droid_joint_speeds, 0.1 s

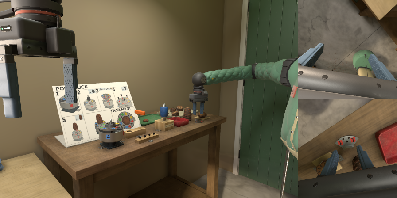R joints 96 86 -102 132 -94 86 93, 524 -454 63, 0 -1 -100, 74 68 -1, 45. L joints -23 122 20 99 118 -80 19, 705 565 295, 0 0 -100, 0 -100 0, 110. Torso joints 628. Base. Camera 447 827 350, 30 -94 -16, -95 -30 -1

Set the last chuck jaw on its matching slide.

[-0.07, 0.00, -0.04, 0.00, -0.07, -0.07, 0.00, 0.60, 0.00, 0.00, 0.00, 0.00, 0.00, 0.00, 0.00, 0.00, -0.001, 0.000, 0.000, 0.00]
